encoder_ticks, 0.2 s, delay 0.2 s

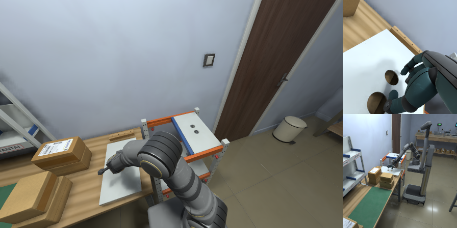R joints -41 29 5 112 -83 28 121, 450 298 68, 9 10 -99, 100 -3 9, 21, tips 14 15 90, 14 62 91, 5 36 62. Torso joints 527. Base. Camera 20 131 711, 73 -26 -63, -33 -94 0
1584,2375,2103,3320,1108,2364,3420,21,14,15,90,14,62,91,5,36,62,527,0,0,2048

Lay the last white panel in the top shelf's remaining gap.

1561,2438,2076,3317,995,2351,3553,21,14,15,90,13,63,91,5,36,63,527,0,0,2048
